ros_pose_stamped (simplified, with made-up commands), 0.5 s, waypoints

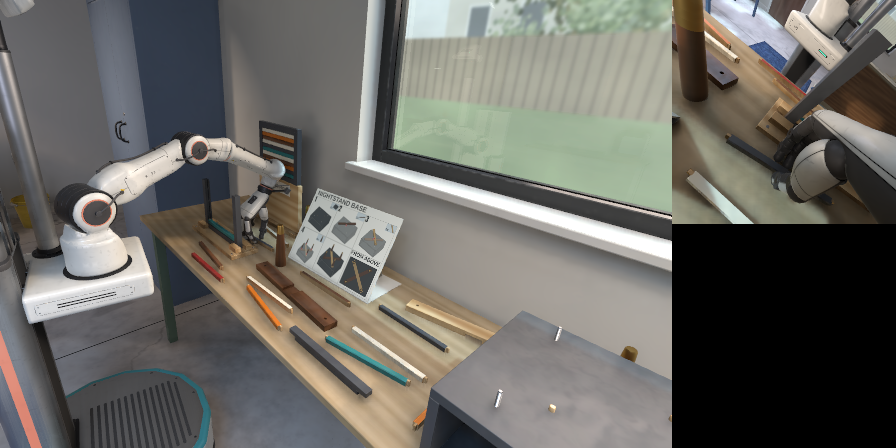R 633 238 786, 12 3 -99, -97 -19 -12, 15, tips 21 48 177, 34 85 178, 9 83 177, -14 57 94, -30 55 84. Base. Camera 108 -1155 1461, 51 77 -38, 84 -54 5
pose: {position: {x: 0.6330, y: 0.2378, z: 0.7858}, orientation: {x: -0.771, y: 0.634, z: -0.039, w: 0.048}}
gripper: {position: 0.0150}
thumb: {thumb_x: 0.0212, thumb_y: 0.0479, thumb_z: 0.1766}
index: {index_x: 0.0337, index_y: 0.0849, index_z: 0.1779}
middle: {middle_x: 0.0087, middle_y: 0.0834, middle_z: 0.1771}
ring: {ring_x: -0.0139, ring_y: 0.0570, ring_z: 0.0940}
little: {little_x: -0.0301, little_y: 0.0554, little_z: 0.0844}
base: {forward: 0.0000, left: 0.0000, turn_left: 0.000}

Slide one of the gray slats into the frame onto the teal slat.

pose: {position: {x: 0.6321, y: 0.2375, z: 0.7806}, orientation: {x: -0.771, y: 0.634, z: -0.040, w: 0.049}}
gripper: {position: 0.0000}
thumb: {thumb_x: 0.0222, thumb_y: 0.0558, thumb_z: 0.1748}
index: {index_x: 0.0328, index_y: 0.0810, index_z: 0.1769}
middle: {middle_x: 0.0086, middle_y: 0.0809, middle_z: 0.1764}
ring: {ring_x: -0.0139, ring_y: 0.0570, ring_z: 0.0930}
little: {little_x: -0.0301, little_y: 0.0557, little_z: 0.0839}
base: {forward: 0.0000, left: -0.0002, turn_left: 0.000}
